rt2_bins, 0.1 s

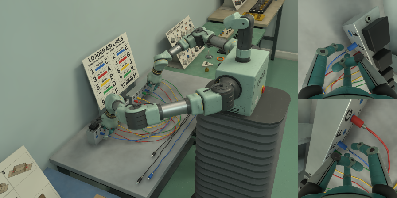R 625 -168 54, 36 0 -93, -93 0 -36, 29, tips 0 29 103, 17 9 146, -17 10 146. L 625 314 53, 36 0 -93, 93 0 36, 29, tips 0 -28 102, 17 -10 147, -16 -10 147. Base. Camera -312 1406 1160, 43 -72 -54, -87 -49 -5

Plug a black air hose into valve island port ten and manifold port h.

0 126 128 136 128 128 124 204 128 128 128 128 128 128 128 128 128 126 128 136 128 128 130 205 128 128 128 128 128 128 128 128 128 128 128 128
